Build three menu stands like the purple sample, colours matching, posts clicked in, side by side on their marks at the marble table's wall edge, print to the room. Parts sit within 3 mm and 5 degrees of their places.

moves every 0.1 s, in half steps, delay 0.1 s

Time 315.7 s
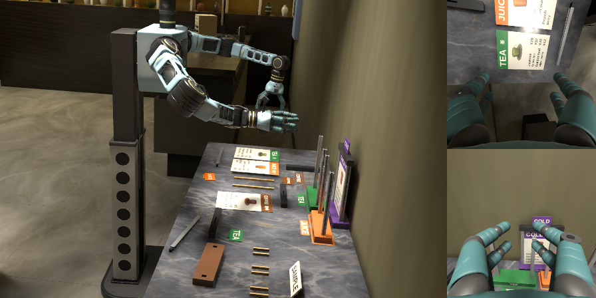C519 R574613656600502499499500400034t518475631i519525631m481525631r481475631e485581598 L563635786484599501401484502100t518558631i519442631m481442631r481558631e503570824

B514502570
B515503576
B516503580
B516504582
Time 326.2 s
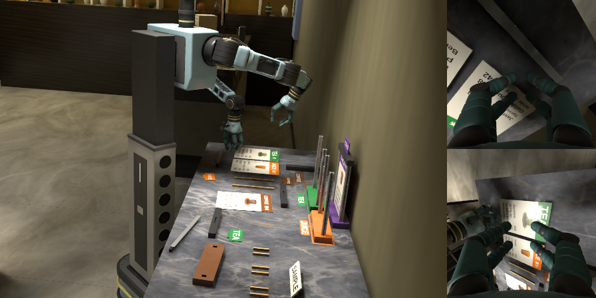C519 R575649782455589505588546491030t518477631i519522631m481522631r481477631e569579712 L523685779500600500439500579014t518515631i519485631m481485631r481515631e470598824

L496510500
L496510500
L493510501
L492512502
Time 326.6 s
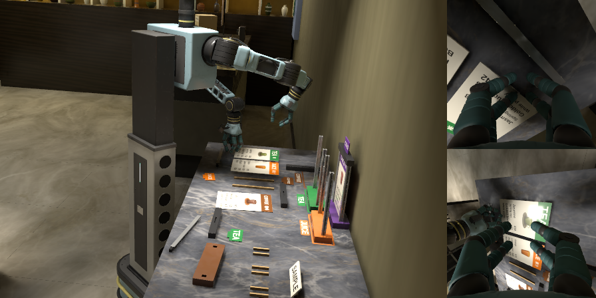C519 R575649782455589505588546491030t518477631i519522631m481522631r481477631e569579712 L523686779501600500439500579014t518515631i519485631m481486630r481515631e470599824

L492514502
hold
Lm500497502
Lm500496502
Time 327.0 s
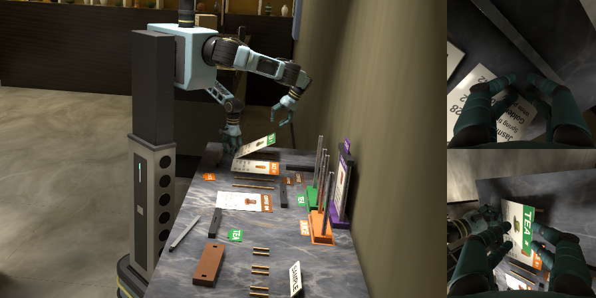C519 R575649782455589505588546491030t518477631i519522631m481522631r481477631e569579712 L522688779501600500439500579014t518515631i519485631m481488630r481515631e469599824

hold
Lm500495503
Lm500494503
R498502499 Lm500493503
R501516498
R505532496501502503500 Lm500492503
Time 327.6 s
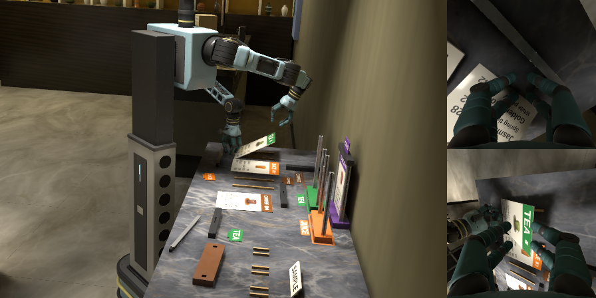C519 R575650782455589505588546491030t518477631i519522631m481522631r481477631e569580712 L522688779501600500439500579014t518515631i519485631m481488630r481515631e469599824

R508546493502502505500
R509550492501502507500 Lm500491503
R509552492501502507500 L498504499499500502500
R508552493501502507500 Lm500490503
